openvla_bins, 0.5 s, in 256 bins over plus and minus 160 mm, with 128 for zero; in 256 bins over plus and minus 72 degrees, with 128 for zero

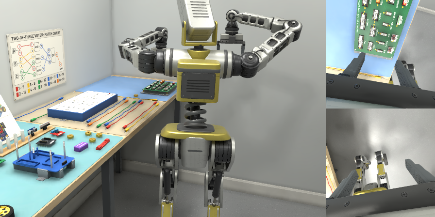R 346 -265 1745, -1 95 30, 100 3 -7, 110. L -15 -245 2027, -2 95 31, 95 12 -29, 70. Base. Camera 536, 2 -95 -30

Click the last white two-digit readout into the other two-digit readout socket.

done
